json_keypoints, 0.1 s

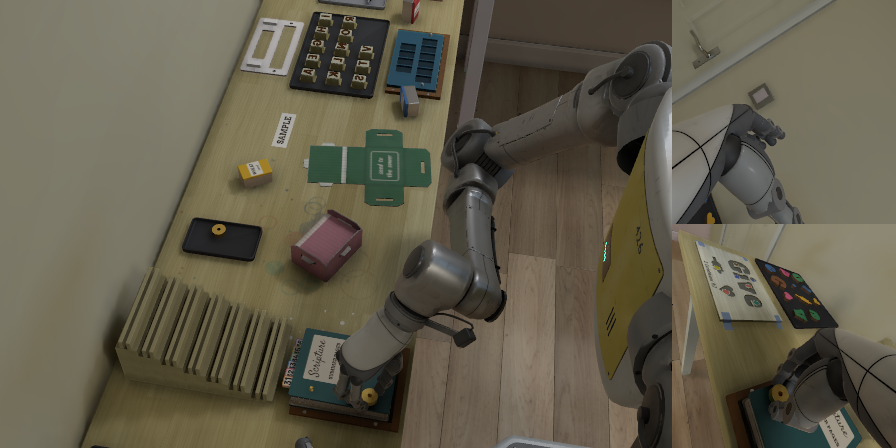R 408 30 50, -1 1 -100, 77 64 0, 16, tips 16 34 134, 26 67 136, 6 65 135, -11 47 60. L 486 331 371, 79 -60 12, -61 -79 -2, 104, tips 9 10 133, 25 -112 135, 6 -113 135, -11 -113 131. Base. Camera 360 665 1176, 10 -64 -76, -98 -17 1
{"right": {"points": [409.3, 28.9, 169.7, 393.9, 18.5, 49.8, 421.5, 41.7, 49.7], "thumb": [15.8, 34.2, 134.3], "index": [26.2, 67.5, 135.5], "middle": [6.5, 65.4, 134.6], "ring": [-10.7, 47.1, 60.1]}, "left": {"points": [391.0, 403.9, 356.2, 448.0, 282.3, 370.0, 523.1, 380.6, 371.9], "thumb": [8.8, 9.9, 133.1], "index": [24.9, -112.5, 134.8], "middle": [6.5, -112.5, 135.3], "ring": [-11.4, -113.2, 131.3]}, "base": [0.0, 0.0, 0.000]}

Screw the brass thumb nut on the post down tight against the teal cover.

{"right": {"points": [407.4, 31.5, 170.1, 397.4, 29.0, 50.1, 417.1, 34.9, 50.1], "thumb": [16.9, 52.3, 128.2], "index": [23.8, 57.0, 132.4], "middle": [6.7, 59.4, 132.5], "ring": [-10.7, 46.5, 60.2]}, "left": {"points": [391.2, 403.9, 356.0, 448.2, 282.3, 369.9, 523.2, 380.6, 371.9]}, "base": [-0.2, 0.0, 0.000]}
